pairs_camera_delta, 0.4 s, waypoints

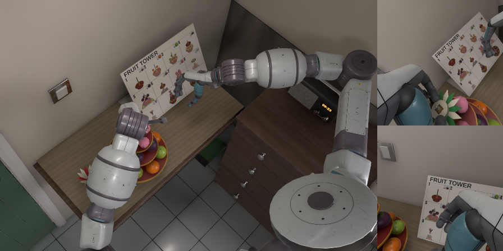R -17 -111 1561, -39 69 61, -69 -66 29, 43, tips 21 26 153, 30 90 155, 6 90 154. L -195 10 1410, -1 51 86, 38 80 -47, 18, tips 24 -32 133, 26 -84 135, 8 -56 78. Base. Camera 1577, 9 -47 -88

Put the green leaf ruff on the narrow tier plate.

R: position x=-1 y=-1 z=+0 grip=+1 thumb thumb_x=+0 thumb_y=+0 thumb_z=+0 index index_x=+0 index_y=+0 index_z=+0 middle middle_x=-1 middle_y=+1 middle_z=+0 | L: position x=+0 y=+0 z=+1 grip=+1 thumb thumb_x=+0 thumb_y=+1 thumb_z=+0 index index_x=+0 index_y=-1 index_z=+0 middle middle_x=+0 middle_y=+0 middle_z=+0 | base forward=+0 left=+0 turn_left=+0.0
